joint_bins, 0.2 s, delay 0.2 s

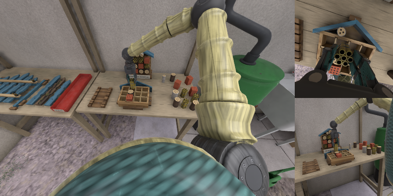R joints 123 30 37 96 -60 -57 73, 795 -213 180, 0 -1 -100, -51 -86 1, 47. Torso joints 712. Head -26 49. Camera 120 -34 737, 58 -29 -76, -44 -90 0

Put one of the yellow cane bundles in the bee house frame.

127 128 128 127 128 128 128 95 128 128 128
